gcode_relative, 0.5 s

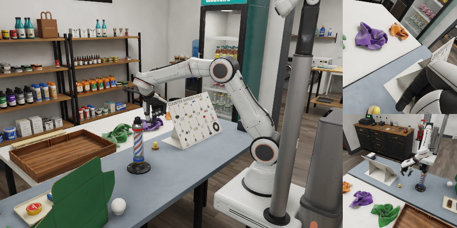R 718 4 196, 0 1 -100, 33 -94 -1, 17, tips 21 39 176, 21 93 178, 9 62 106, -14 57 94, -30 56 85. Base. Camera -293 992 714, 63 -71 -32, -75 -66 1

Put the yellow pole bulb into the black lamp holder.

G91 G1 X15.4 Y-49.3 Z-81.9 A-0.1 B0.3 C5.6 S17.6
